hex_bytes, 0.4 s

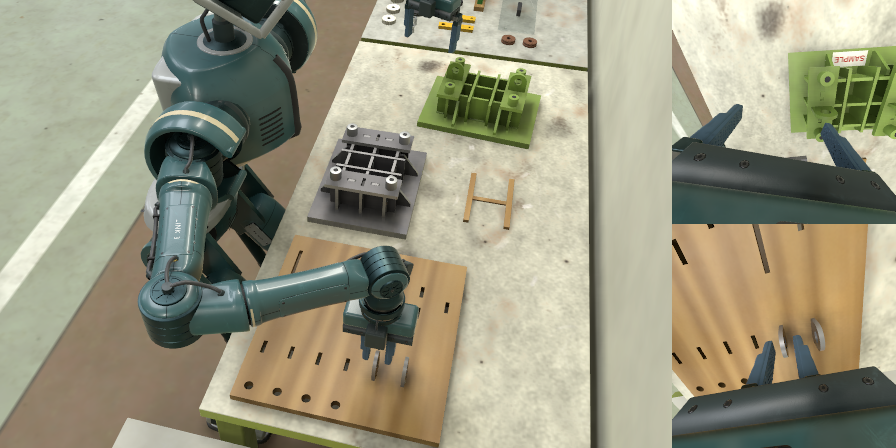R 72 964 650, 0 100 0, 97 0 -24, 26. L 227 856 1466, 0 100 1, 81 1 -58, 110. Base. Camera 1875, 0 71 70, 100 0 0

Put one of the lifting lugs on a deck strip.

8037FC8EC800800800C27800800800800800800000800800800
